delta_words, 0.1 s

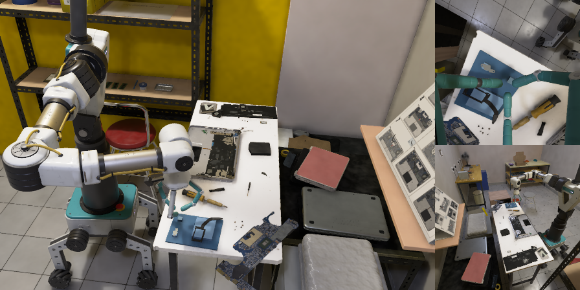R -91 893 836, 0 100 0, 15 0 99, 19, tips 0 -16 167, 14 8 167, -14 8 168. Camera 1668, 2 59 81, 100 -4 0

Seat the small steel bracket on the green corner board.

R left 2 near 11 cw 4 open 1t500500500i500500500m500500500
